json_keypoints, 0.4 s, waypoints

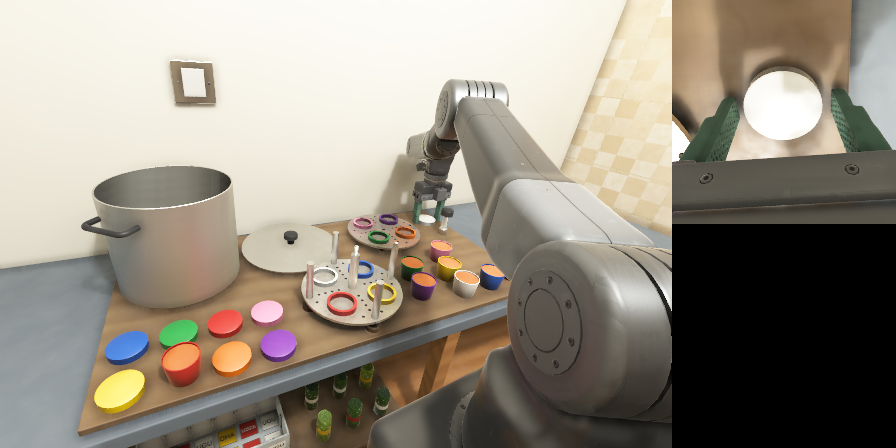R 686 -435 26, 0 0 -100, -9 -100 0, 73. Base. Camera 9 272 451, 78 -43 -45, -46 -89 7
{"arm": {"points": [685.8, -435.6, 146.3, 690.2, -389.0, 26.5, 681.8, -481.5, 26.2]}, "base": [0.0, 0.0, 0.000]}

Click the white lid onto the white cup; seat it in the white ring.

{"arm": {"points": [686.1, -434.9, 146.3, 689.2, -402.3, 26.4, 683.4, -466.9, 26.3]}}
